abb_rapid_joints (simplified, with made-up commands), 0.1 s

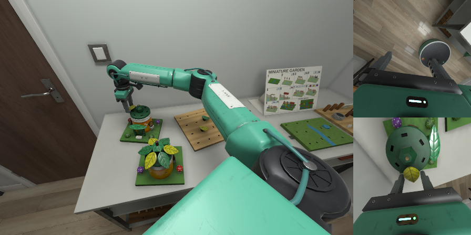R joints 87 29 -84 71 -94 94 -5, 722 -193 158, 0 0 -100, -73 69 0, 46. L joints 31 114 -19 121 115 -92 21, 359 503 314, 0 0 -100, 0 -100 0, 110. Torso joints 599. Base. Head -38 42. Camera 120 -50 596, 58 -46 -67, -61 -79 0
T_ROB_R: MoveAbsJ [87.5,28.9,-83.9,70.8,-93.5,93.7,-5.0], v10, fine, tool0;
T_ROB_R: g_MoveTo 45.5;
T_ROB_L: MoveAbsJ [31.3,114.4,-18.6,121.0,115.4,-91.5,20.9], v10, fine, tool0;
T_ROB_L: g_MoveTo 110.0;
Set_torso [598.5];
Set_base [0.0,0.0,0.0];
Set_head [-37.9,42.1];

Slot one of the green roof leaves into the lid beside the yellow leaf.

T_ROB_R: MoveAbsJ [88.3,29.0,-83.6,71.0,-93.1,94.6,-4.9], v40, fine, tool0;
T_ROB_L: MoveAbsJ [31.4,114.4,-18.7,121.0,115.4,-91.5,20.8], v10, fine, tool0;
